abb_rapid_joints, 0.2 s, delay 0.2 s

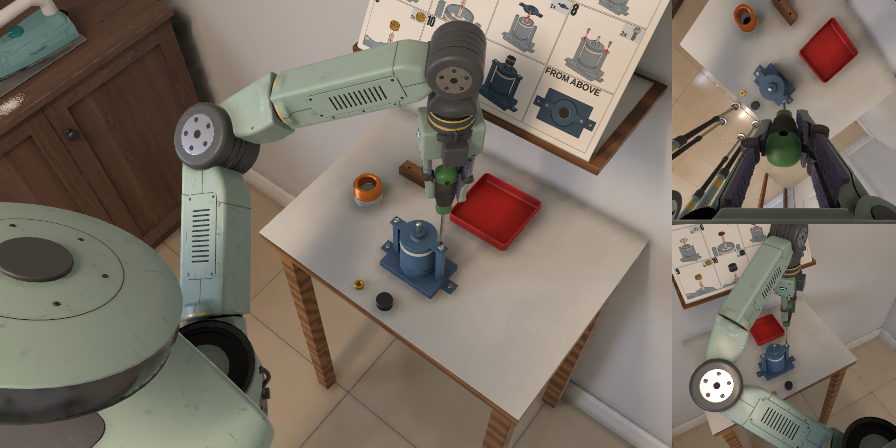R joints -47 115 64 95 62 112 -105, 663 -47 282, 1 3 -100, 72 -69 -1, 31. Torso joints 597. Base. Camera 140 -396 1064, 38 45 -81, 66 -74 -10
MoveAbsJ [-47.3,115.0,63.8,95.1,62.1,112.3,-104.9], vmax, fine, tool0;
g_MoveTo 30.6;
Set_torso [597.0];
Set_base [0.0,0.0,0.0];

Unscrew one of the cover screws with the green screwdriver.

MoveAbsJ [-47.1,112.8,61.7,96.0,63.6,113.1,-51.7], vmax, fine, tool0;
g_MoveTo 1.0;
Set_base [0.0,0.2,0.0];
